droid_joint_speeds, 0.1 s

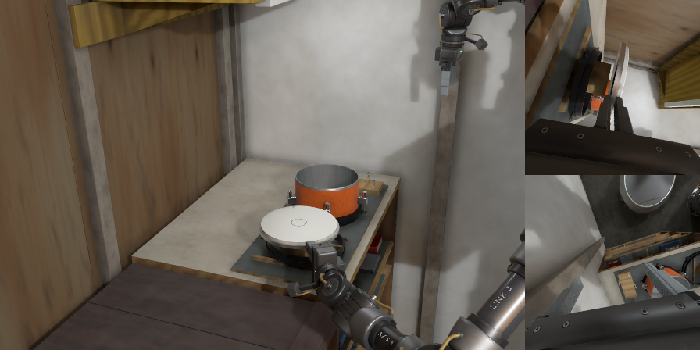R joints -16 141 21 102 -74 47 126, 435 -458 375, 0 0 -100, 0 100 0, 110. L joints 29 42 -46 100 -7 6 139, 615 155 105, 65 -76 0, 0 0 100, 8. Torso joints 690. Camera 133 1279 821, 44 -81 -39, -88 -46 -3

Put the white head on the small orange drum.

[-0.02, 0.00, 0.00, -0.01, 0.01, 0.00, 0.00, 0.00, 0.31, 0.02, -0.10, 0.25, -0.07, -0.36, 0.26, 1.00, 0.002]
